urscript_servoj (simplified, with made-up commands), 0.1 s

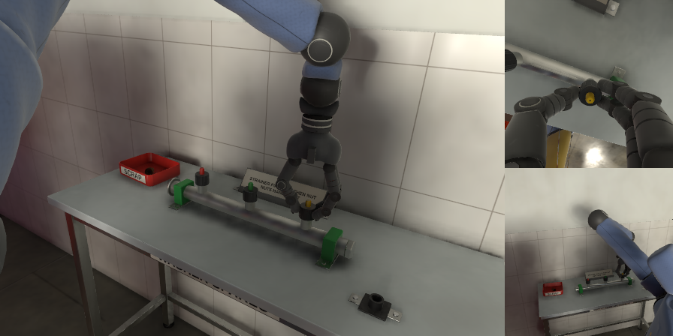R joints 125 9 107 114 56 22 -92, 465 -745 905, 0 0 -100, -54 -84 0, 25, tips 0 -25 176, 15 23 178, -15 24 178. Torso joints 561. Base. Camera -159 -408 1293, 87 -29 -40, -30 -95 4
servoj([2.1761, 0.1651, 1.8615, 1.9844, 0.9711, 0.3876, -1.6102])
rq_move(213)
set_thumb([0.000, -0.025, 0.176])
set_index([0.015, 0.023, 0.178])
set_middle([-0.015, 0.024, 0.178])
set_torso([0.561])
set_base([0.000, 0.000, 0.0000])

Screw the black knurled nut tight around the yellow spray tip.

servoj([2.2159, 0.1724, 1.8977, 1.9890, 0.9021, 0.4002, -1.1973])
rq_move(237)
set_thumb([0.000, -0.013, 0.172])
set_index([0.015, 0.014, 0.175])
set_middle([-0.015, 0.014, 0.175])
set_base([0.000, 0.000, -0.0002])
